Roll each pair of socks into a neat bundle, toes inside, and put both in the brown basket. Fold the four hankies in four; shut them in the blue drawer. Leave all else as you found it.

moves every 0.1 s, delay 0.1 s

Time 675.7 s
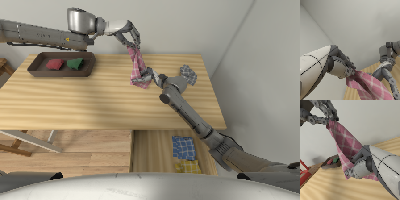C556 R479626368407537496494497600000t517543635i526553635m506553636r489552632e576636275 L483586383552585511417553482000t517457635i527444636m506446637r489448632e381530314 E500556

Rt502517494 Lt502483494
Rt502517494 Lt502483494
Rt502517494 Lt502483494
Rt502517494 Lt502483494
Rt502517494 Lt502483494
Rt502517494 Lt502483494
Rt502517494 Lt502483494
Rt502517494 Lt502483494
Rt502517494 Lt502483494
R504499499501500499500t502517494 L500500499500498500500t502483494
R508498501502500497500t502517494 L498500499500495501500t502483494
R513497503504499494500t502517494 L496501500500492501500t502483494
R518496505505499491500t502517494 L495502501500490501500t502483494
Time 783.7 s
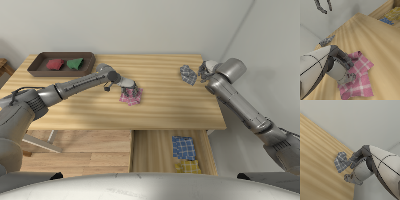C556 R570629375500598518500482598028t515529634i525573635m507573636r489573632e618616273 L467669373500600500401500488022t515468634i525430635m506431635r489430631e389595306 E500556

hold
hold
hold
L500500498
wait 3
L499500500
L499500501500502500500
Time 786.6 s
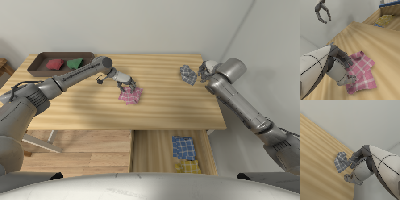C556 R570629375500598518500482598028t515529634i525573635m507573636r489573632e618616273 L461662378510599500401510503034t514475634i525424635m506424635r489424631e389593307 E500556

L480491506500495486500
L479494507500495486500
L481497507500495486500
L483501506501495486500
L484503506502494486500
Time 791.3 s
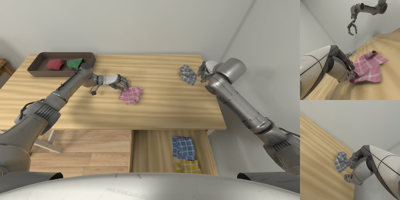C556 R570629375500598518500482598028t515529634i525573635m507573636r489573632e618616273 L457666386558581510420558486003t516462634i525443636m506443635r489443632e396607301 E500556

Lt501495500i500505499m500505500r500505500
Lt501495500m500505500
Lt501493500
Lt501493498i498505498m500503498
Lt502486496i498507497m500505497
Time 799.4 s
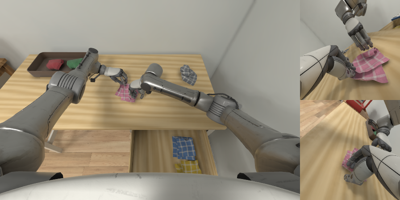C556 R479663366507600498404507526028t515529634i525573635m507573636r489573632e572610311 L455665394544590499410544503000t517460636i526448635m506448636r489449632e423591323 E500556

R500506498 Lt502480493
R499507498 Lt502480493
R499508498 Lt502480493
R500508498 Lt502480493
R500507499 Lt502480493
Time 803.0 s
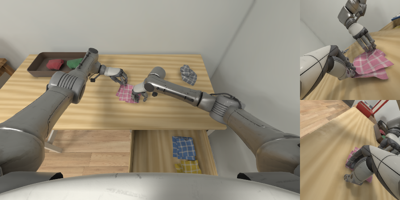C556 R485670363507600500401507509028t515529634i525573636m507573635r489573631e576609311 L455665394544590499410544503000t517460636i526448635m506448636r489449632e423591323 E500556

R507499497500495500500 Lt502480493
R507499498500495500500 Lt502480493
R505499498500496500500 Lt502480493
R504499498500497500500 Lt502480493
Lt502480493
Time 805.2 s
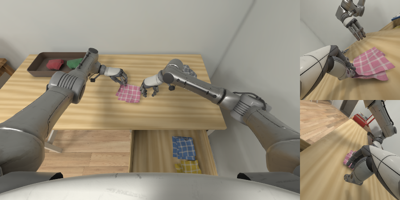C556 R500653363494600501400494507028t515529634i525573636m507573635r489573631e596605306 L455665394544590499410544503000t517460636i526448635m506448636r489449632e423591323 E500556

R511495499 Lt502480493
R506498499499501501500 Lt502480493
Lt502480493
R499499499500500500500 Lt502480493
Lt502480493
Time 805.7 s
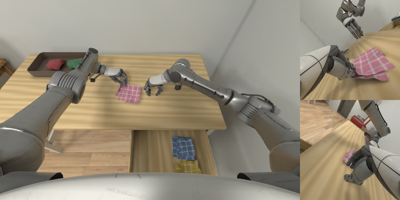C556 R503652363491600500401491509028t515529634i525573636m507573635r489573631e598605305 L455665394544590499410544502000t517460636i526448635m506448636r489449632e423591323 E500556

R500499499 Lt502480493
Lt502480493
L502497495t502480493
L502498494t502480493
L502498493t502480493e502499502
Lt502480493e503496503
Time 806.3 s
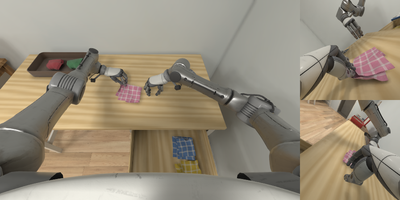C556 R503652363492600500401492509028t515529634i525573636m507573635r489573631e598605305 L456665394544590499410544503000t517460636i526448635m506448636r489449632e423592323 E500556

Lt502480493
L501498495500500500500t502480493
Lt502480493
Lt502480493
Lt502480493
Lt502480493
Lt502480494
L501497496t501487496i498503499m500499499r500495500
L502497496t500499498i500491501m501490500r500489500e499503500
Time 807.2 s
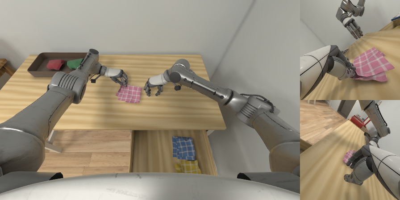C556 R503652363492600500401491509028t515529634i525573636m507573635r489573631e598605305 L456666394544590499410544503000t517460636i526448635m506448636r489449632e424591323 E500556

L503496496500501499500t499507498i500483501m500486500r500484501e499504498
L503496496t498510499i500487499m500485500r500490500e500503498
Li499489499r500491500e501500499
Lr500495499e502498500
L501497495t500501500i499498500e504494502
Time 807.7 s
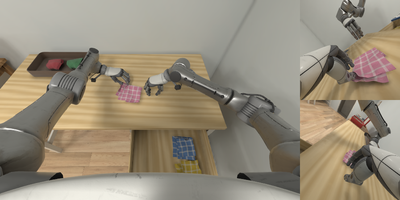C556 R503651363492600500401492509028t515529634i525573636m507573635r489573631e598605305 L457664394545589498411545503021t515468634i525431635m506431635r489432632e423592323 E500556

L502497495e505492503
Le504495502
hold
hold
hold
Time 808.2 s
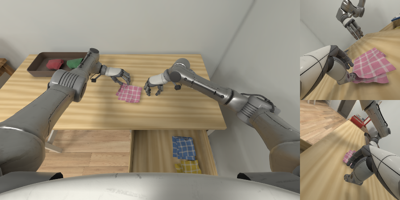C556 R503651363492600500401492509028t515529634i525573636m507573635r489573631e598605305 L457665394545589498411545503022t515469634i524430635m506430635r489430631e424590324 E500556

hold
L496499497501497501500e486523484
L491500495501494502500
L485500491500493503500
L481499492500492502500
L480498493501492501500
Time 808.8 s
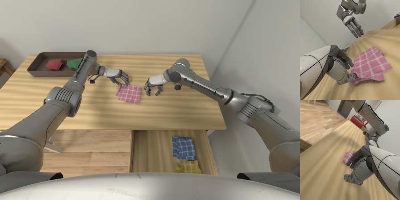C556 R503652363492600501401492509028t515529634i525573636m507573635r489573631e599605305 L452665393542591502409542496022t515469634i524430635m506430635r489429631e413606311 E500556

L480498494501493501500
L481495495500495501500
L481492495500495501500
L482490493500495502500
L483488492500495502500
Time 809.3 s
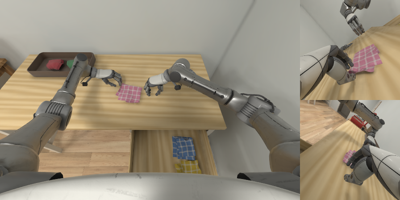C556 R503652363491600500401491509028t515529634i525573636m507573635r489573631e598605305 L441663391539592507409540486022t515469634i524430635m506430635r489429631e404612301 E500556

L483487493500494501500
L484487492499494501500
L485487492499494502500
L486486492500494502500
L485486492500494502500
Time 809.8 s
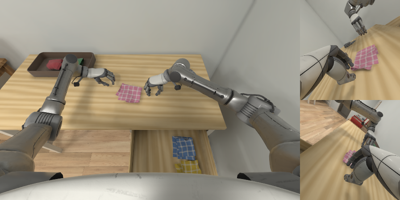C556 R503652363492600500401492509028t515529634i525573636m507573635r489573631e599605305 L433657388535593510410536476022t515469634i524430635m506430635r489429631e398615294 E500556

L485486491499494502500
L486486491499494501500
L485487491500494501500
L485488490500495502500
L485488490499495502500
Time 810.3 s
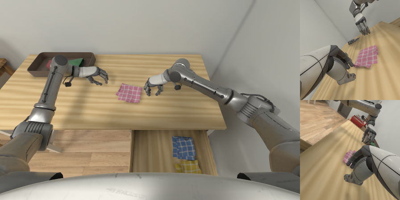C556 R503652363492600500401492509028t515529634i525573636m507573635r489573631e599605305 L423650384530594513413533464022t515469634i524430635m506430635r489429631e389616283 E500556

L485489490499495501500
L484488490499494501500
L484489490499494501500
L485489490500495501500
L484490489500495501500
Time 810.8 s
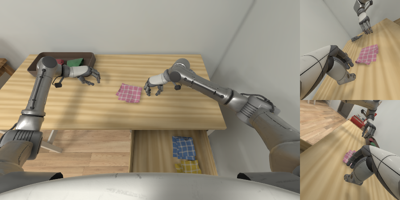C556 R503652363492600500401492509028t515529634i525573636m507573635r489573631e599605305 L414644379526595515416530455022t515469634i524430635m506430635r489429631e383617276 E500556

L484490489499495501500
L485490489499495501500
L485490489500495501500
L488493490500495501500
L492494493
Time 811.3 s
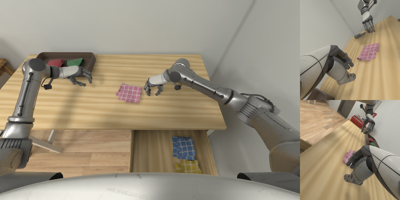C556 R503652363492600500401492509028t515529634i525573636m507573635r489573631e599605306 L405639373523596517420528447022t515469634i524430635m506430635r489429631e379616269 E500556

L497497496499499501500
L500498499
L501499499500500500500
hold
L502499499t500502500i500498500m500498500r500498500
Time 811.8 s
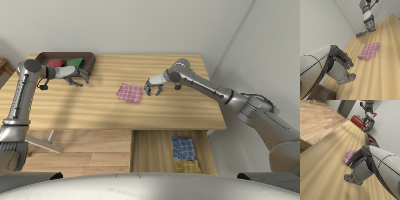C556 R503652363492600500401492509028t515529634i525573636m507573635r489573631e599605305 L403639372522596516421528445022t515469634i524430635m506430635r489429631e378616268 E500556

L504501500501501499500t499506500i500494500m500494500r500494500
L507504501501503498500t499506500i500493500m500494500r500494500
L511508501501505497500
L515511502502506497500m500498500r500498500
L517512503502507496500t500501500
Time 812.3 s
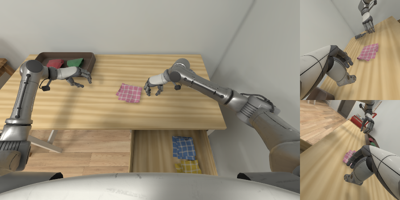C556 R503652363492600501401492509028t515529634i525573636m507573635r489573631e599605306 L407642373527595516419531450034t514474634i524423635m506424635r489423631e380617270 E500556

L516512503502507496500
L515511503502506496500
L516511504502506496500
L516511504502507496500
L516511504502507496500
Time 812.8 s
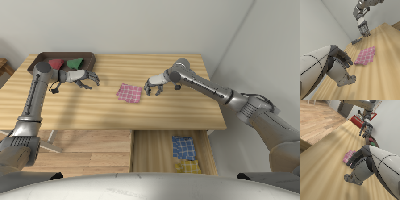C556 R503652363492600501401492509028t515529634i525573636m507573635r489573631e599605306 L416649376536592516417539461035t514475634i524423635m506423635r489423631e386619275 E500556

L517511504502507496500
L516511504502507496500
L516510505502507496500
L516510505501506497500
L516509507501506497500
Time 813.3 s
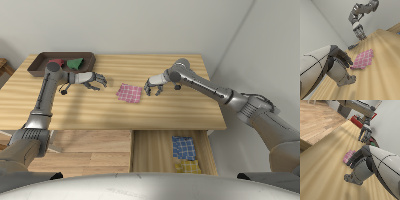C556 R503652363492600501401492509028t515529634i525573636m507573635r489573631e599605305 L424655378545588514416547474035t514475634i524423635m506423635r489423631e392619283 E500556

L516510508501506497500
L515509508501506497500
L516509508500506497500
L516509507500506497500
L517509505501506497500
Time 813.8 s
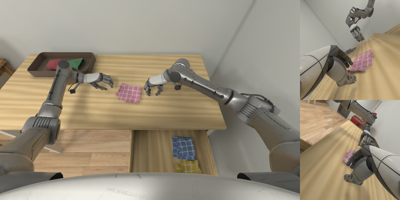C556 R503652363492600501401492509028t515529634i525573636m507573635r489573631e599605305 L433661383552585509417553485035t514475634i524423635m506423635r489423631e400614295 E500556

L518509503501505497500
L517508501501504498500
L514506499
L510504498
L506502498
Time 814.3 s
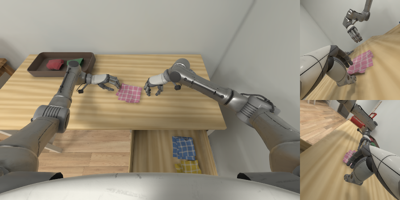C556 R503652363492600500401492509028t515529634i525573636m507573635r489573631e598605305 L441666384556583506418556491035t514475634i524423635m506423635r489423631e405613301 E500556

L503499498500500500500
L501498499
hold
hold
hold
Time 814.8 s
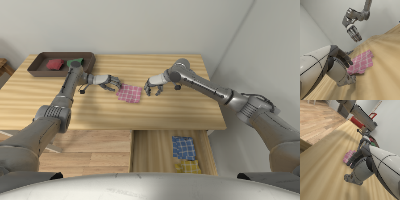C556 R503652363492600500401492509028t515529634i525573636m507573635r489573631e598605305 L442666385556583506418556491035t514475634i524423635m506423635r489423631e406613301 E500556

hold
hold
L501498497
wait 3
L503499500
L504500501
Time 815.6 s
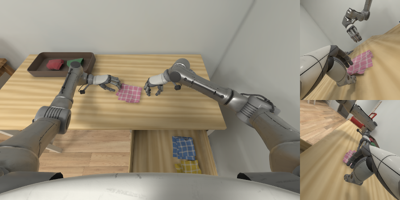C556 R503652363492600501401492509028t515529634i525573636m507573635r489573631e598605305 L442666384556583506418556491035t514475634i524423635m506423635r489423631e406613301 E500556

L506500501
L508500501
L510500500
L510499499
L509499499500500501500
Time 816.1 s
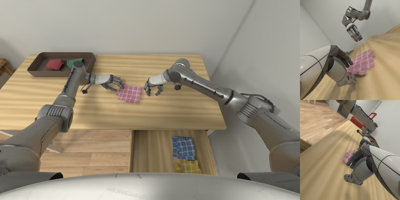C556 R503652363492600500401492509028t515529634i525573636m507573635r489573631e598605305 L446667385556583506418556491035t514475634i524423635m506423635r489423631e408613302 E500556

L509499499
L510499499
L510498498
L509498498
L509499498
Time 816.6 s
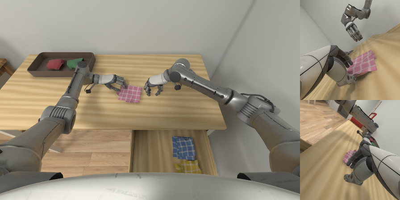C556 R503652363492600500401492509028t515529634i525573636m507573635r489573631e598605305 L451667385555583506417556491035t514475634i524423635m506423635r489423631e410615301 E500556

L508499499
L506498499
hold
L501499498
hold
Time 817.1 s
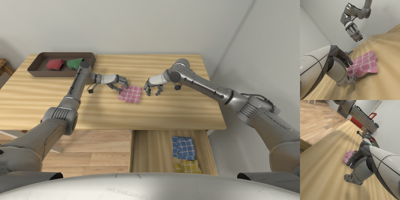C556 R503652363492600500401492509028t515529634i525573636m507573635r489573631e598605305 L454667386555583506417556491035t514475634i524423635m506423635r489423631e411616301 E500556

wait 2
L501498498500501501500t500499500m500502500r500502500
L501499498500501503500m500501500r500504500
L502499499500501506500t500494499i500502500m500502499r500505500
L502499499500502508500t500499500m500501500r500501500
L502498498499503508500t500497500i500501500m500501500r500501500
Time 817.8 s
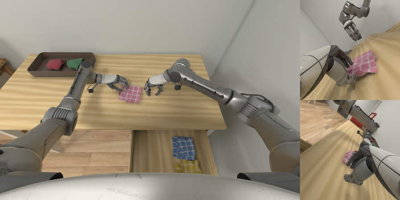C556 R503652363492600500401492509028t515529634i525573636m507573635r489573631e598605305 L454668385550586505414550492031t515472634i524424635m506425635r489427631e411616301 E500556

L502499498499503508500t500493499i500503500m500503500r500502500
L502500499500502508500t500501500i500499500m500501500r500499500
L502499499500502508500i501500500m500499500r500498500
L502499498500502508500t499505501r500497500
L502499498500502508500
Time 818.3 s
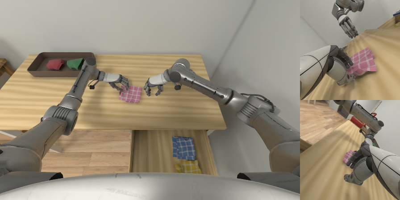C556 R503652363492600500401492509028t515529634i525573636m507573635r489573631e598605305 L454668385537593502407537496030t515472634i525425635m506426635r489426631e411615301 E500556

L502500498500502508500
L502500498500502508500
L502500498500502508500
L503499498500503508500
L503500498500503508500
